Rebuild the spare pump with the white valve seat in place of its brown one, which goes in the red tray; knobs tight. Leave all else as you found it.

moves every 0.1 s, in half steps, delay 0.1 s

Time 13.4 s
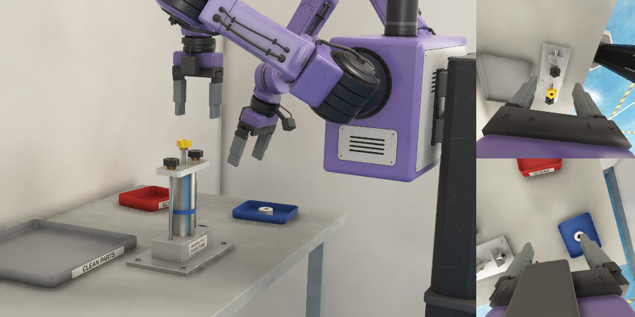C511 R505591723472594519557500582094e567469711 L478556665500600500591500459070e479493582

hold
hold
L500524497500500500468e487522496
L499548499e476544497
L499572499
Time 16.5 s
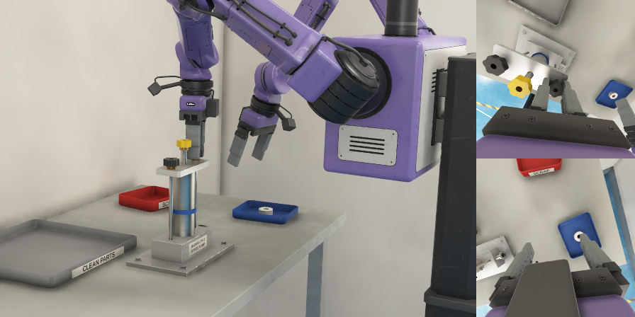C511 R505591723472594519557500582094e567469711 L478578665500600500507500600026e483487589

L501500499500354500500e548452533
L503500497500354500500
L503500497500354500500
L503500497500354500500
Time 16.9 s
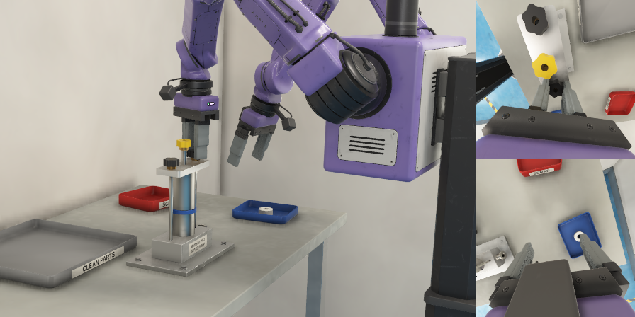C511 R505591723472594519557500582094e567469711 L478578664500600500434500575026e492478595

L503500497500354500500
L503502497500354500500
L501502499500354500500
L503502500500356500500
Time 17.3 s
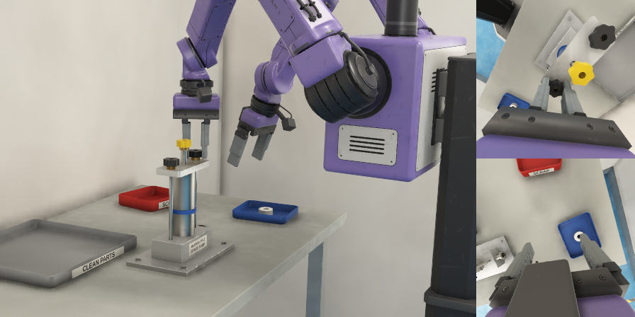C511 R505591723472594519557500582094e567469711 L478578664500600500401500483026e503472603

L503502500500356500500e561488546
L503502500500354500500
L501502499500354500500e538496529
L501502499500354500500e519498515
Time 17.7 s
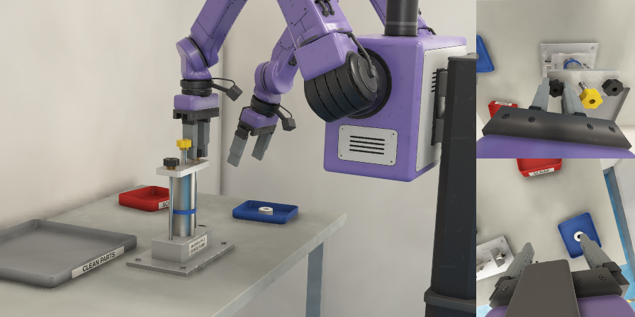C511 R505591723472594519557500582094e567469711 L478578665500600500452500412026e514469611

L501502499500364500500e504500504
L501502499500404500500
L501502499500452500510
hold
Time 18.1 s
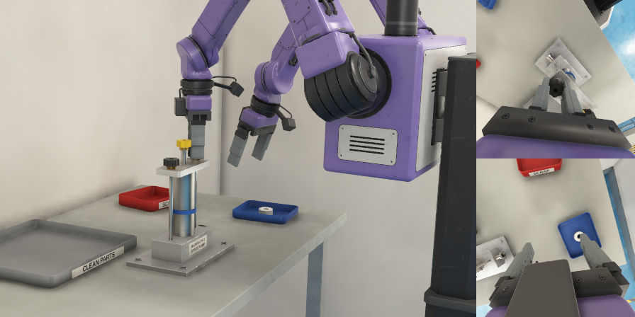C511 R505591723472594519557500582094e567469711 L478578665500600500523500403029e517469613

hold
hold
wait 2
L500500500500548500500
L499500499500598500500e451504464
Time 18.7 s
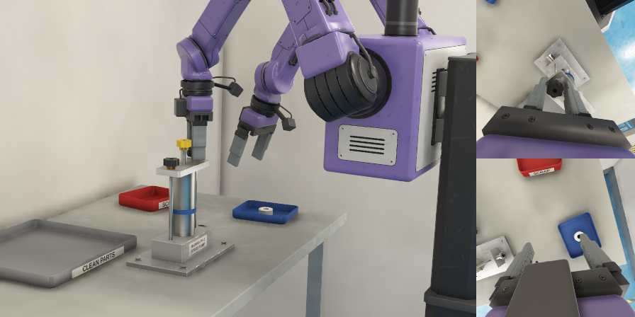C511 R505591723472594519557500582094e567469711 L478578665500600500525500403036e517469614

L499498499500632500500
L497498500500640500500
L499500501500640500500
L500500500500640500500
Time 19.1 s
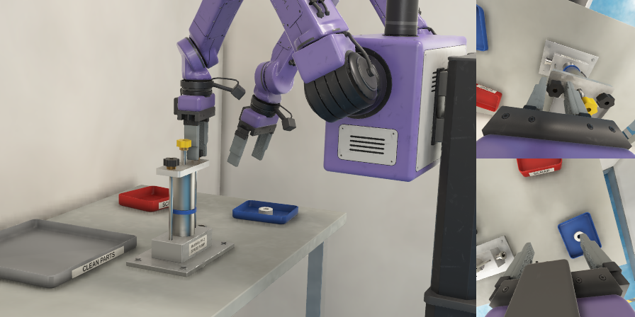C511 R505591723472594519557500582094e567469711 L478578664500600500459500409036e508470607

L501500501500640500500e434530454
L500500500500642500500
L499500499500642500500
L499500499500640500500
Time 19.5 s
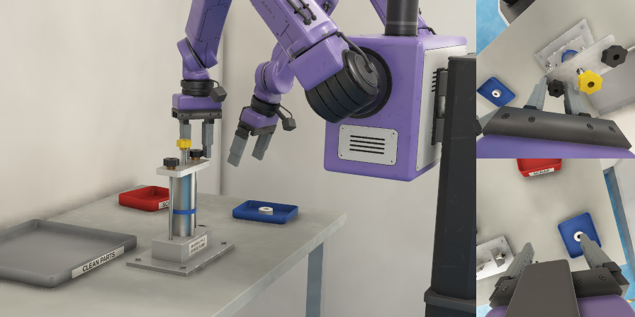C511 R505591723472594519557500582094e567469711 L478578665500600500407500463036e497475599

L500500500500640500500e446546462
L501498501500640500500
L499498501500640500500
L499500501500640500500e456552471
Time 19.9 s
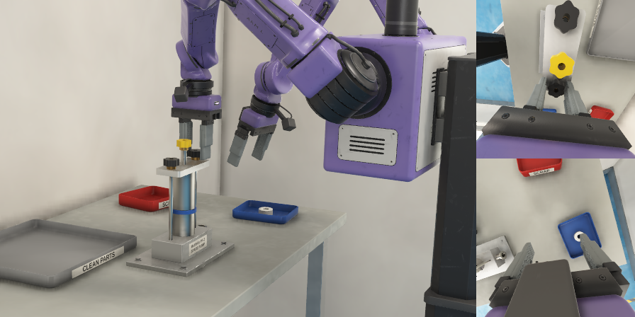C511 R505591723472594519557500582094e567469711 L478578664500600500417501556036e487482592

L500500500500642500500
L500500500501642501500
L500500500501642501500e466552478
L500500500500640500500
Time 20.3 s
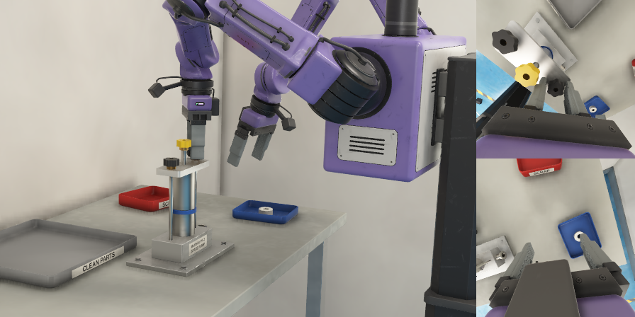C511 R505591723472594519557500582094e567469711 L478578664500600500490500600036e480491587

L500500500500640500500
L500500500500640500500e475554486
L500500500500642500500
L500500500500642500500
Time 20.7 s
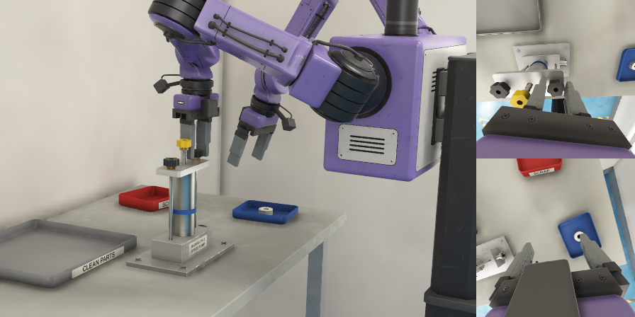C511 R505591723472594519557500582094e567469711 L478578665500600500570500572036e475500584

L500500500500642500500e482550490
L500500500500632500500
L500502500500592500500
L500500500500546500464
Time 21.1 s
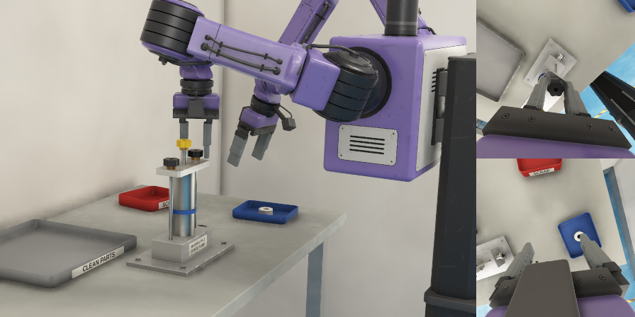C511 R505591723472594519557500582094e567469711 L478578665500600500600500493036e472509582

hold
L500500500
hold
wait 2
L500500500500454500500
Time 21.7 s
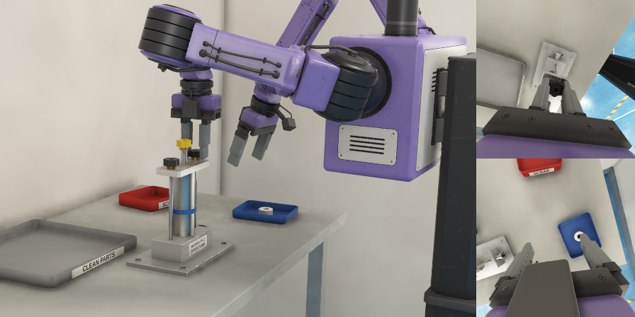C511 R505591723472594519557500582094e567469711 L478578664500600500596500473026e471511582

L500500500500406500500e509470505
L500500500500372500500
L500500500500364500500e515458508
L500500500500362500500
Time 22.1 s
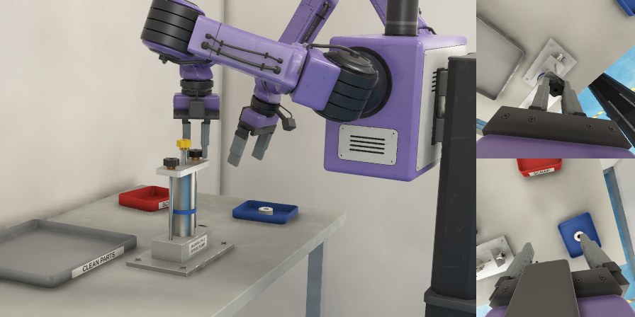C511 R505591723472594519557500582094e567469711 L478578664500600500598500518026e472507582

L500500500500362500500
L500500500500362500500e523452513
L500500500500364500500
L500500500500362500500
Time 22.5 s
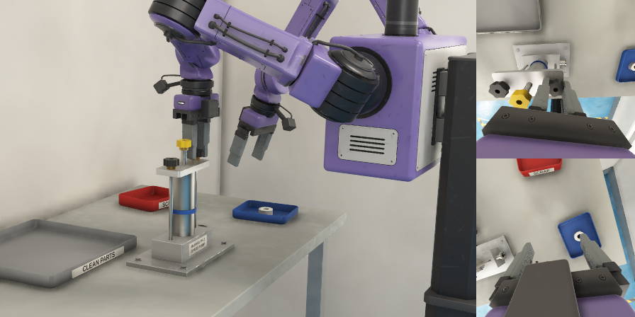C511 R505591723472594519557500582094e567469711 L478578665500600500552500586026e476498584

L500500500500362500500e529450518
L500500500500362500500
L501500499500364500500
L501500499500364500500e540452525
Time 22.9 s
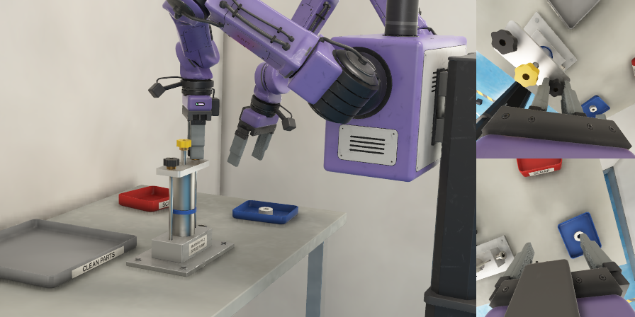C511 R505591723472594519557500582094e567469711 L478578665500600500480500598026e481489588

L501500499500362500500
L501500499500362500500
L501500499500362500500
L501500499500362500500e551460535
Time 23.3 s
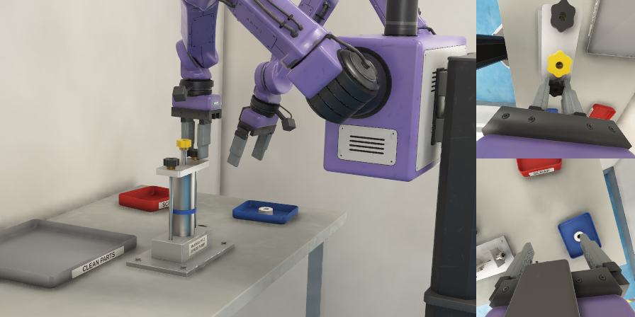C511 R505591723472594519557500582094e567469711 L478578665500600500409500541026e489481593

L501500499500364500500
L501500499500364500500
L501500499500364500500
L501500499500362500500
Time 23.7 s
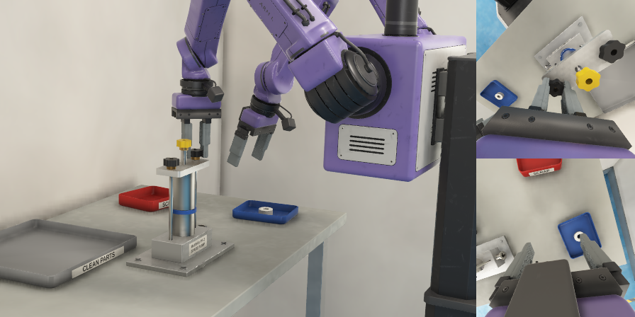C511 R505591723472594519557500582094e567469711 L478578665500600500409500459026e499474600

L501500499500362500500
L501500499500362500500e556486542
L501500499500364500500
L501500499500364500500
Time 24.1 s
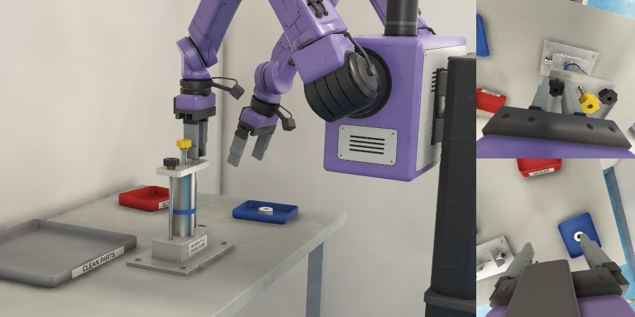C511 R505591723472594519557500582094e567469711 L478577665500600500471500404026e510469608

L501500499500364500500e538496529
L501500499500362500500e518500513
L501500499500370500500e503500503
L501500499500410500500
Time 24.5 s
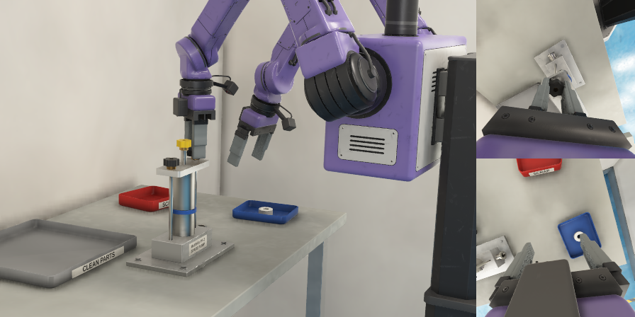C511 R505591723472594519557500582094e567469711 L478577665500600500543500410026e517469613

L501500499500456500510
hold
L500500500500498500500
hold
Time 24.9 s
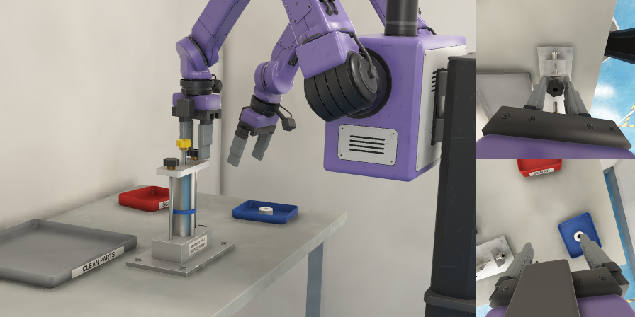C511 R505591723472594519557500582094e567469711 L478577664500600500581500442036e517469614

hold
hold
hold
L501500499500550500500e473502479
L501500499500600500500
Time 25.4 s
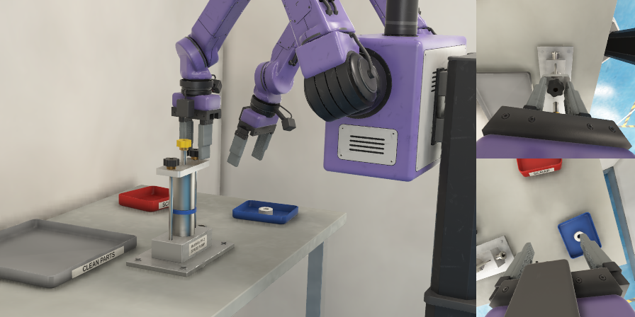C511 R505591723472594519557500582094e567469711 L478577665500600500582500442036e517469614

L500500500500634500500
L500500500500644500500
L500500500500646500500e431520451
L500500500500646500500
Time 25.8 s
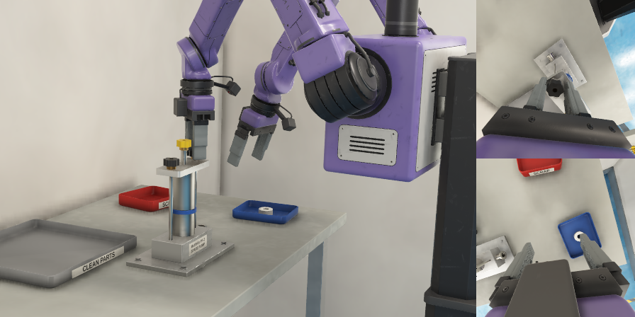C511 R505591723472594519557500582094e567469711 L478578664500600500536500407036e509470607

L500500500500644500500
L500500500500644500500e435536455
L500498500500644500500
L499498501500644500500
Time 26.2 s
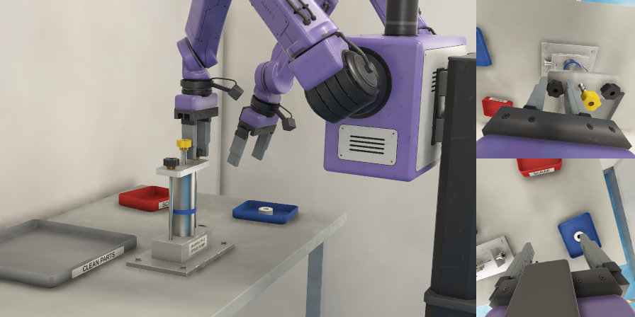C511 R505591723472594519557500582094e567469711 L478578664500600500440500420036e497475598

L499500501500644500500e444548463
L500500500500644500500
L500500500500646500500
L500500500500646500500e456554471
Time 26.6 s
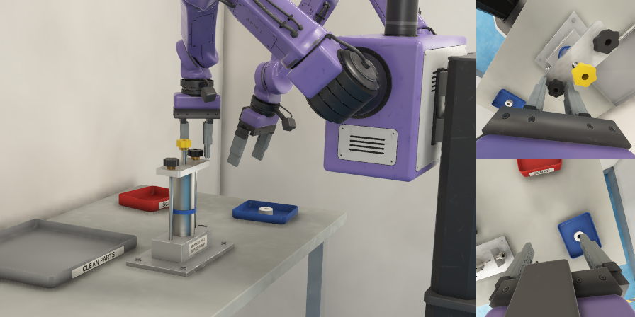C511 R505591723472594519557500582094e567469711 L478577665500600500400500497036e487483591

L500500500500646500500
L500500500500644500500e462558477
L500500500500644500500
L500500500500644500500
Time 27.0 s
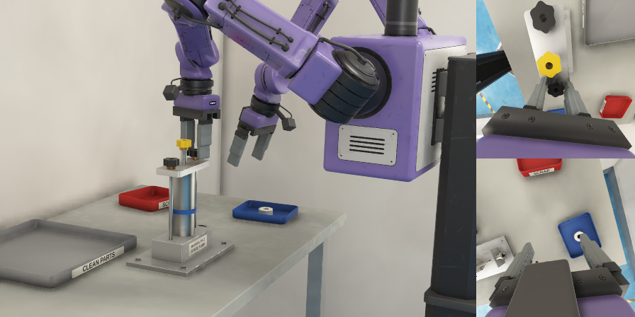C511 R505591723472594519557500582094e567469711 L478577665500600500436500576036e479492586

L500500500501646501500e474552484
L500500500501646501500
L500500500500646500500e477556487
L500500500500644500500
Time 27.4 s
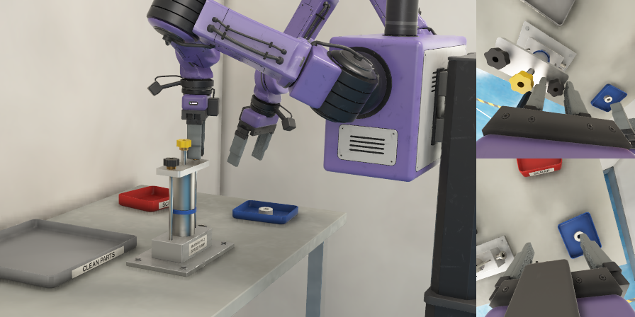C511 R505591723472594519557500582094e567469711 L478577665500600500519500598036e474502583

L500500500500644500500
L500500500500644500500e485550492
L500500500500646500500
L500500500500646500500
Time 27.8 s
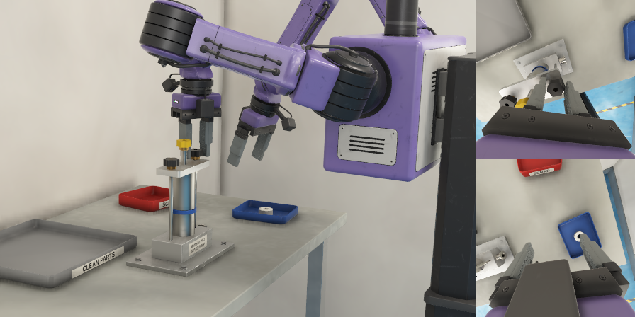C511 R505591723472594519557500582094e567469711 L478577665500600500589500546036e471510582

L500500500501646501500e491544495
L500500500501638501500
L500500500500596500500
L500500500500548500464
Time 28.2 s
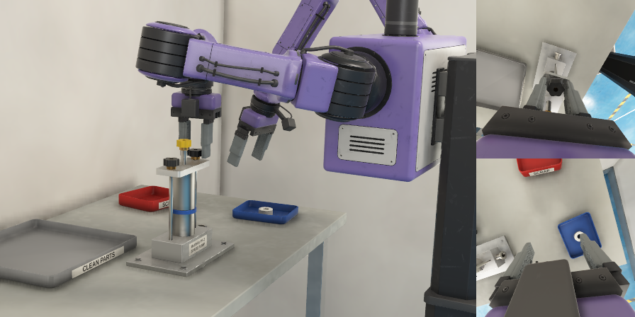C511 R505591723472594519557500582094e567469711 L478577665500600501592500460036e470518581

hold
hold
hold
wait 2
L500500500500452500500e501492501
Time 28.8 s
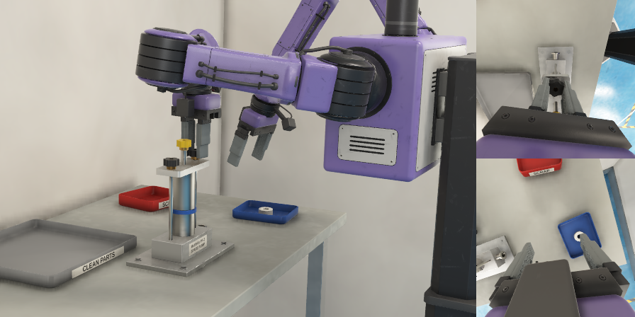C511 R505591723472594519557500582094e567469711 L478577665500600501581500442026e469520581

L500500500500404500500
L500500500500370500500e506466503
L500500500500360500500
L500500500500358500500
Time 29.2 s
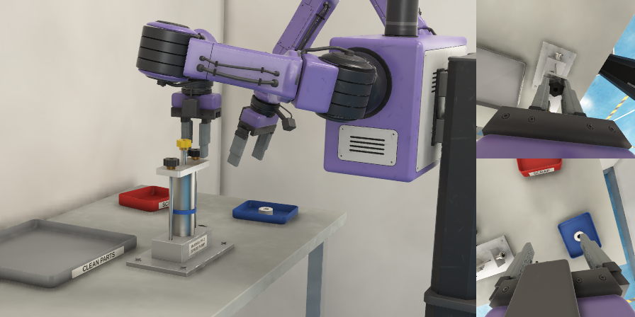C511 R505591723472594519557500582094e567469711 L478577664500600501599500484026e470516581

L500500500500358500500e512454505
L500500500500360500500
L500500500500360500500
L500500500500360500500e516454509
